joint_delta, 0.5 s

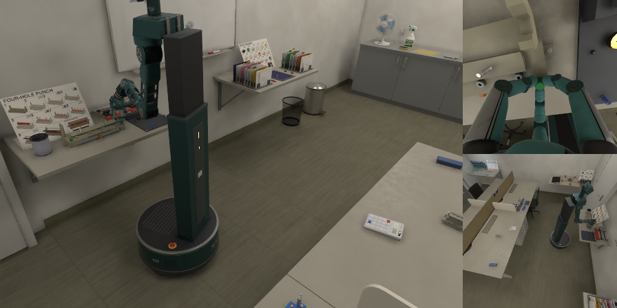R joints 27 9 106 32 -89 131, 444 -122 57, 1 0 -100, -88 -47 -1, 12, tips 0 -14 152, 12 7 152, -13 8 152. Torso joints 675. Base. Camera -908 1329 950, 32 -79 -52, -92 -39 2

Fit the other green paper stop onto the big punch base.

R500496479500521486488t500513493i484490490m515491491 B500500500
